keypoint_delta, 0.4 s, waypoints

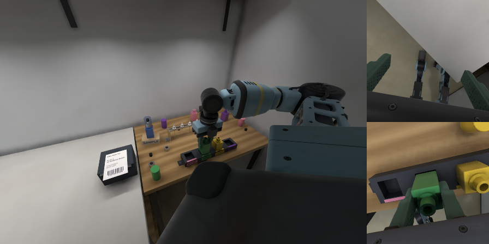R 94 384 388, -1 100 0, 92 0 39, 36. L -329 184 -36, 0 100 0, 54 0 84, 110. Head -57 34. Camera 457, 0 57 82, 100 0 0

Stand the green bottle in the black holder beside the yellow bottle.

R500510500533501515467501486 L500500500499500501501500500 E500500
